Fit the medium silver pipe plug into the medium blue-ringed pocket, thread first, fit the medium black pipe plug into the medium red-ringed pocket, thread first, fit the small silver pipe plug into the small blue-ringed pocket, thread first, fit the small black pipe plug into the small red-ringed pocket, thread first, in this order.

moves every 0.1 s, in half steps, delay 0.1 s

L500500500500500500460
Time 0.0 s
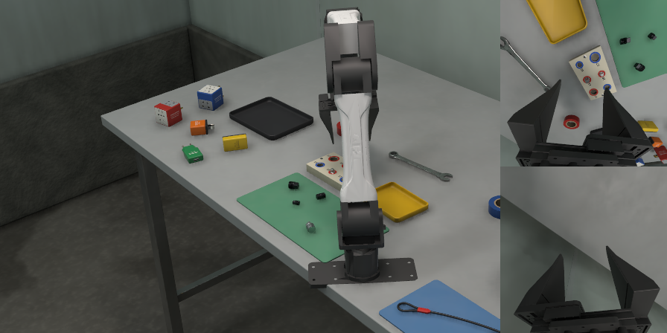C530 R682718639499600497400499504075 L534720646500600498400501504075

L498500502502504498460
L497502503506510493460
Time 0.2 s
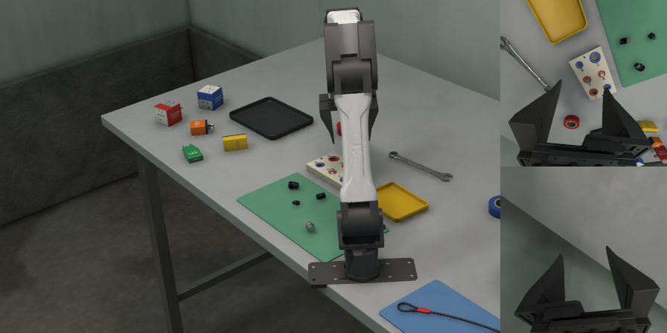C530 R682718639499600497400499504075 L534720646501600498400501504062

L497508505511524488473
L496512509517538481500
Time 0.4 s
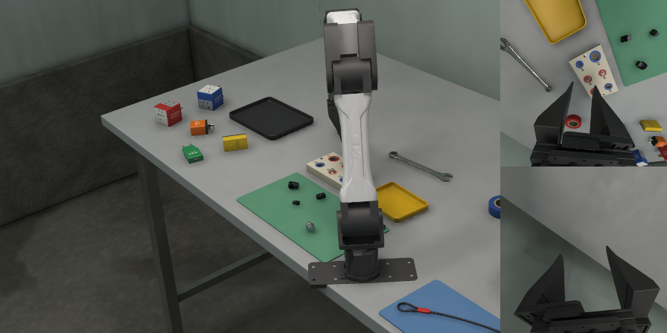C530 R682718639499600497400499504075 L534721646503600500400503509025

L495516513523550479500
L494520515530556478500
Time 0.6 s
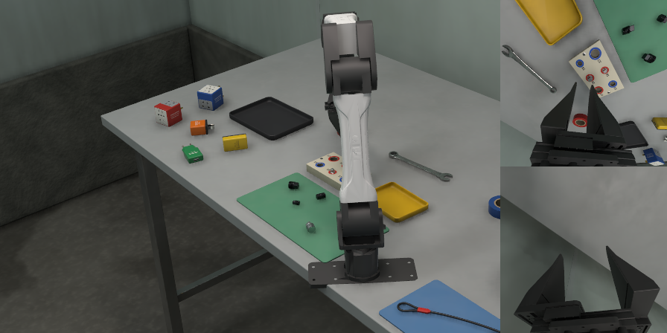C530 R682718639499600497400499504075 L533722647509599504403508522024

L494522515534560479500
L494522515537560482500
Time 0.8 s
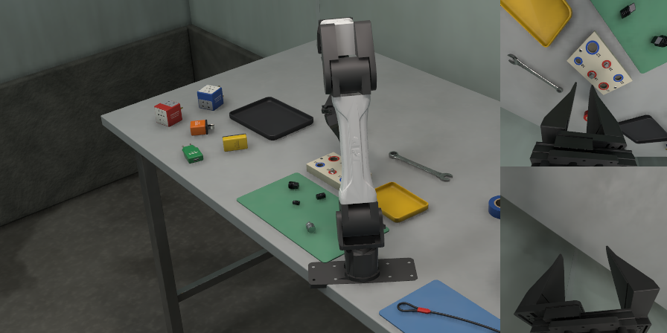C530 R682718639499600497400499504075 L533724649518598512410511541024

L494522517539558484500
L494522515540556487500
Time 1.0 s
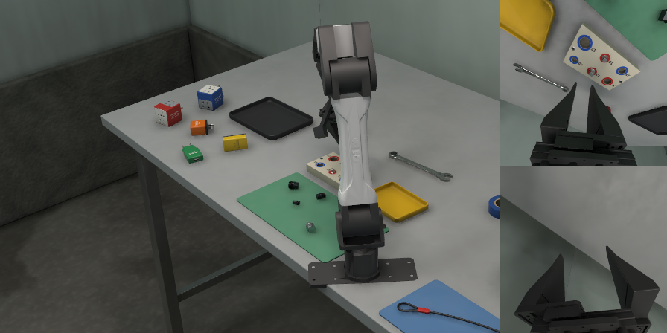C530 R682718639499600497400499504075 L532727650526595519420510559024

L495522511535546492500
L498522508528534494500
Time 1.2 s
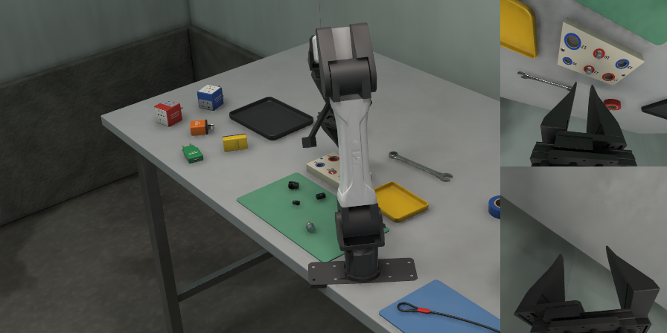C530 R682718639499600497400499504075 L531729652534591525432505573024

L499520506517520498500
L500520502
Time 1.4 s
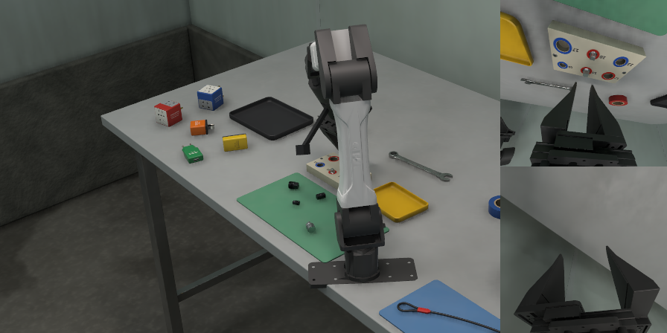C530 R682718639499600497400499504075 L531731652537588529440500580024

L500512500
L500506500500500498500
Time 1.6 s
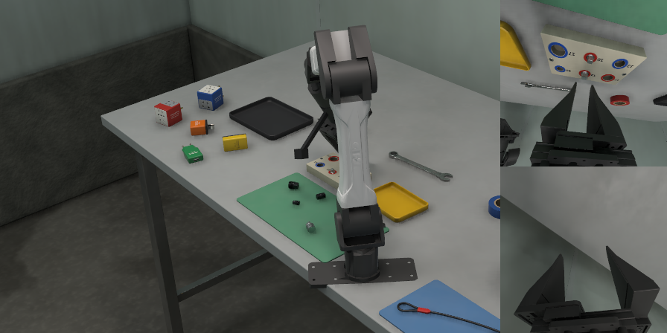C530 R682718639499600497400499504075 L531733652538588529442498581024

hold
hold
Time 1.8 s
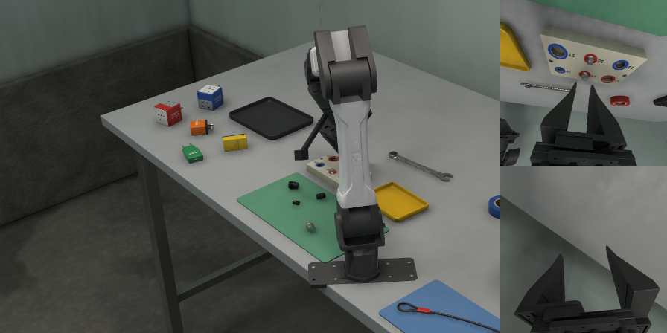C530 R682718639499600497400499504075 L531733652538588529441498581024

L502508498500504500500
L504514499500506500500
L502518498
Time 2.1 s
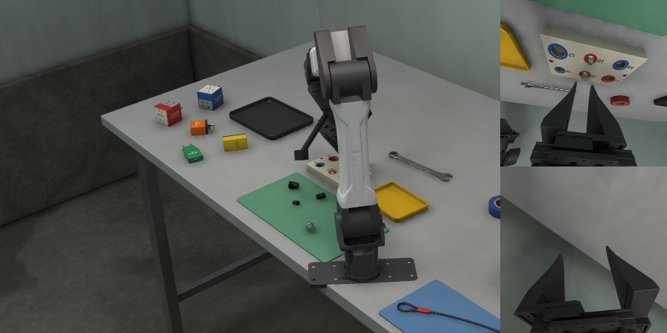C530 R682718639499600497400499504075 L532734652538588529442498582024

L504518499498504498500
L504516499
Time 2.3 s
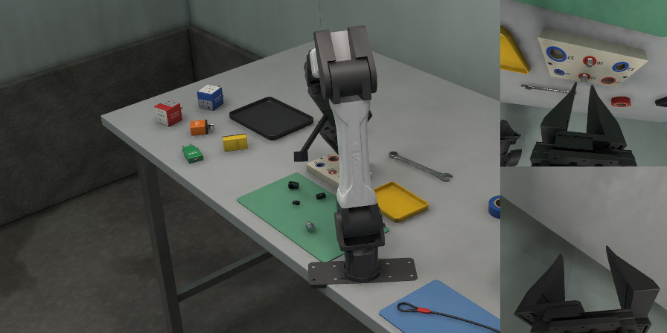C530 R682718639499600497400499504075 L532735652538588529443498582024

L504512501
hold
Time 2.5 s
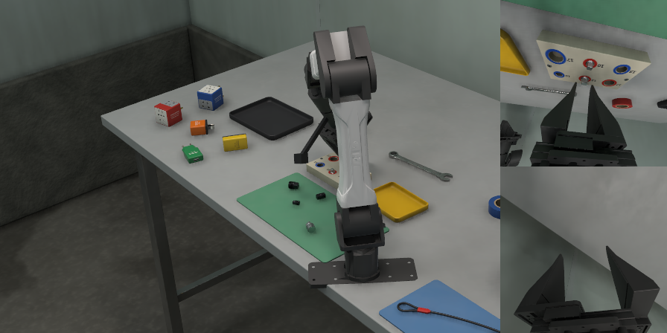C530 R682718639499600497400499504075 L532736652539588528444499583024

L502506498
L502506498500502500483
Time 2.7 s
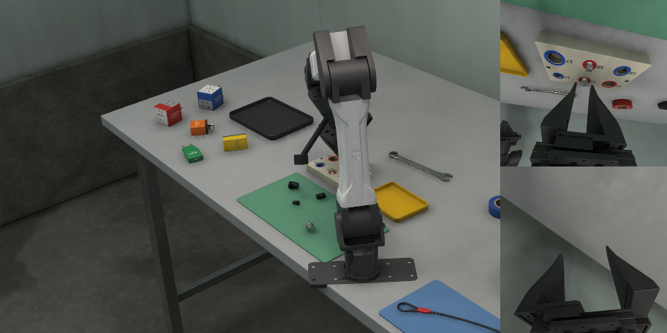C530 R682718639499600497400499504075 L532737653539588528444499583024

hold
hold
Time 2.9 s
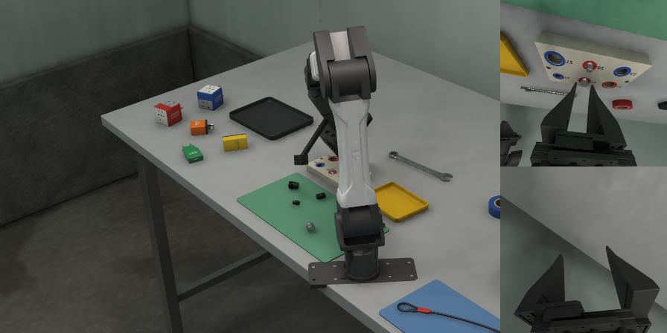C530 R682718639499600497400499504075 L532737652539588528444499583016

hold
hold
L502502500500500500497
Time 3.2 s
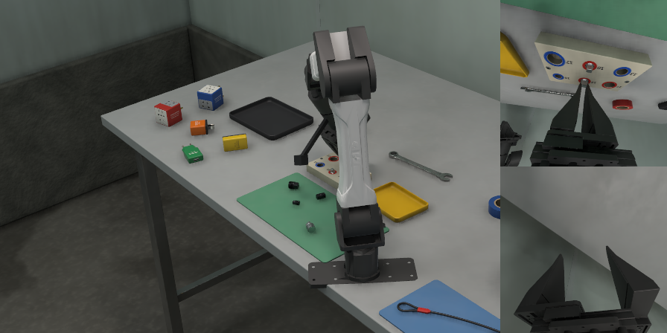C530 R682718639499600497400499504075 L532737652539588528444499583009

hold
L502504498
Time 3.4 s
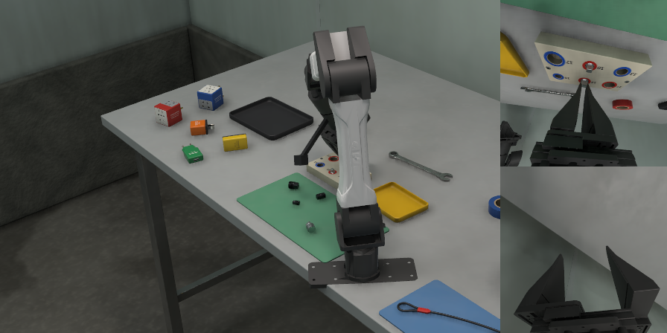C530 R682718639499600497400499504075 L532737653539588528444499583009

hold
L502502498
L502496500
L502490500502500500500
L502482502
L502474502
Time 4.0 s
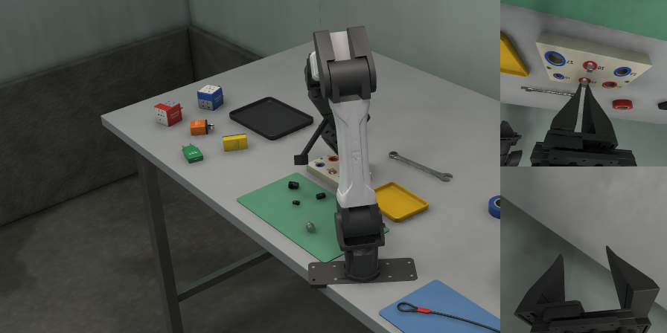C530 R682718639499600497400499504075 L532736652539588528444499583009

L493468505
L478468507500498500500
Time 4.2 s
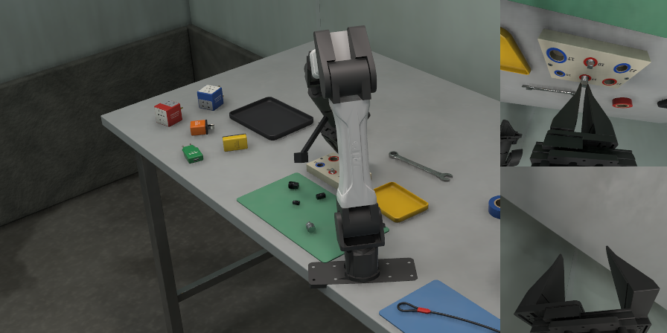C530 R682718639499600497400499504075 L532734652539588528444499583009

L458476513500494500500
L436486518500492498500
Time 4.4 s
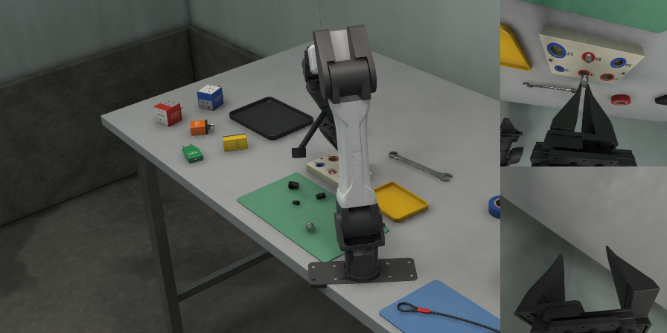C530 R682718639499600497400499504075 L530732653539588528443499582009

L433502515500492500500
L444510512500492500500
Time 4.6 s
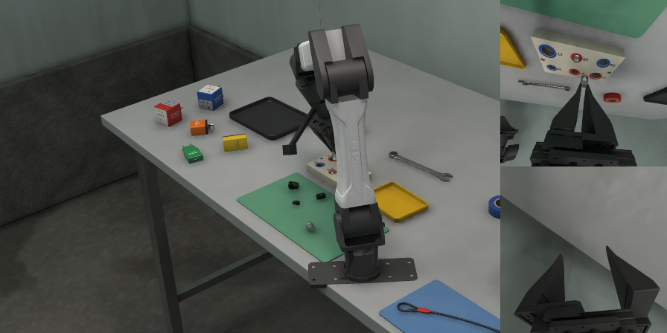C530 R682718639499600497400499504075 L523731655538588530441498581009

L468512505
L485508505
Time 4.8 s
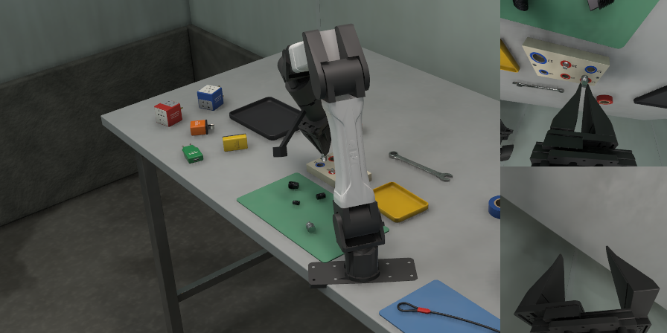C530 R682718639499600497400499504075 L519732655537588530439499579009

L495504505
L497502505
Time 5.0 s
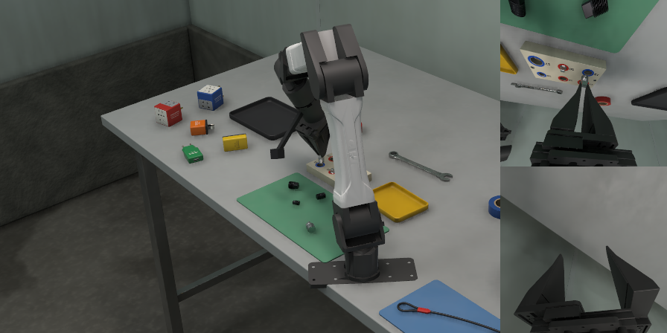C530 R682718639499600497400499504075 L518733655537588530438499579009

hold
hold
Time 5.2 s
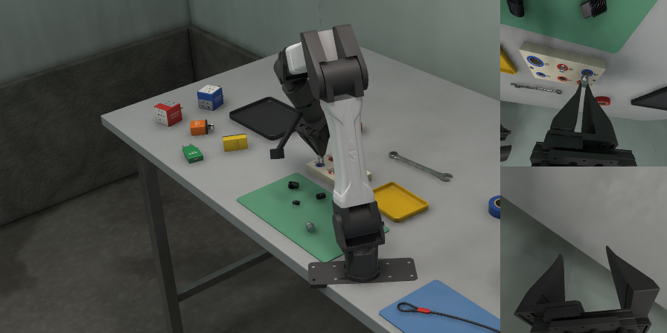C530 R682718639499600497400499504075 L517733655537588530438499579009

L498504502500500500500
L496508501
L496512501500500502500
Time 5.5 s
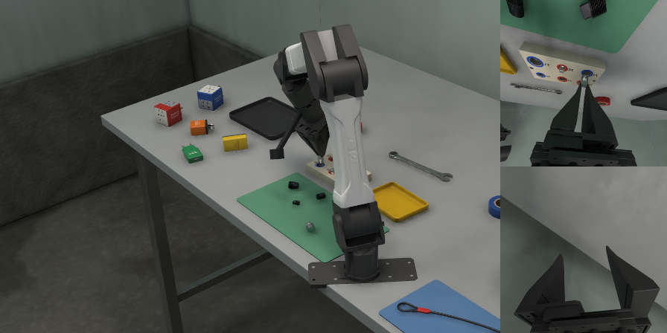C530 R682718639499600497400499504075 L517733655537588530438499579009

L496512501
L496512499
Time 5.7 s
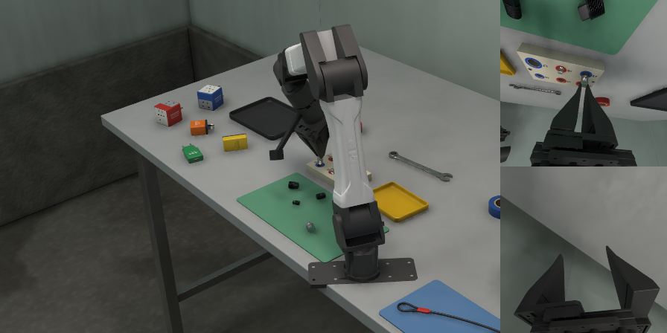C530 R682718639499600497400499504075 L517734655536588530438498579009

L498512500
L498516500
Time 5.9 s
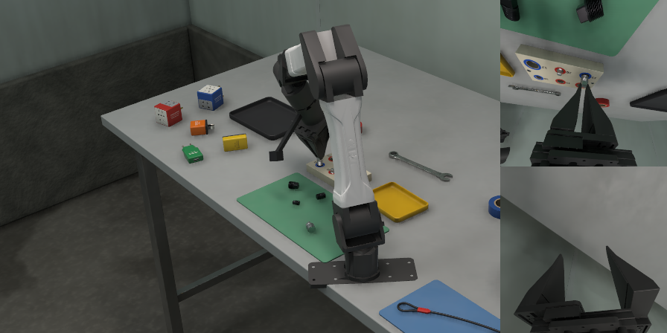C530 R682718639499600497400499504075 L517734655536588531438498579009

L498518500
L496518499
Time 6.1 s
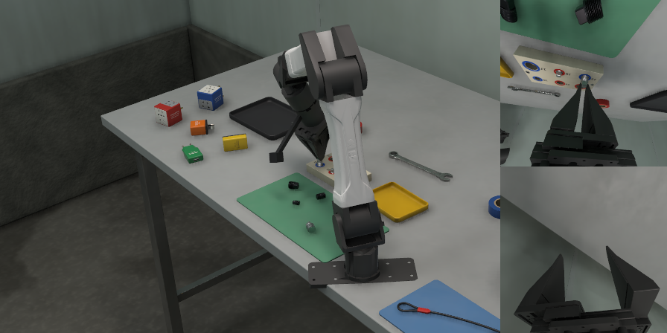C530 R682718639499600497400499504075 L517735656536588531438498579009

L498516498
hold
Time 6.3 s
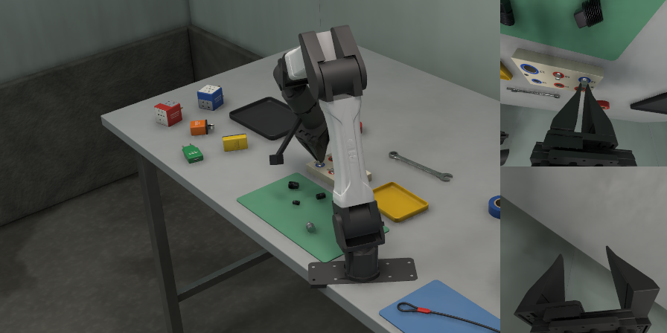C530 R682718639499600497400499504075 L517737656536588531438498579009

L497508497
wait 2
L498508498500500502510
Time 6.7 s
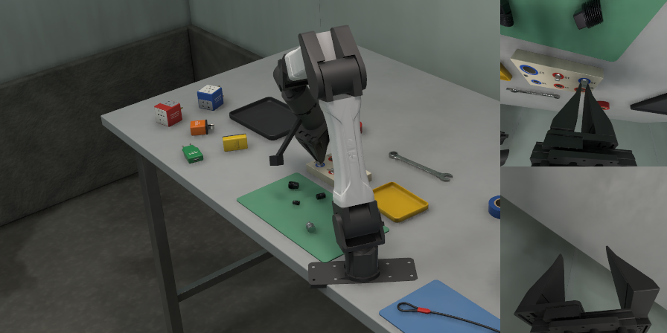C530 R682718639499600497400499504075 L517737656536588531438498579009

hold
hold
